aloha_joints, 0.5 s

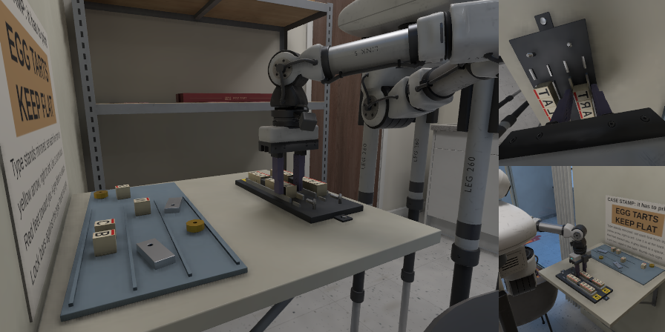R joints -76 107 84 134 74 83 -147, 578 42 37, 0 0 -100, 100 0 0, 35. Torso joints 587. Base. Camera 913 515 194, -45 -87 -20, -88 47 -2
[-1.330, 1.863, 1.463, 2.333, 1.286, 1.446, -2.568, 0.32, 0.587, 0.000, 0.000, 0.000]

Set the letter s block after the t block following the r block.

[-1.332, 1.886, 1.410, 2.314, 1.233, 1.472, -2.558, 0.32, 0.587, 0.000, 0.000, 0.000]
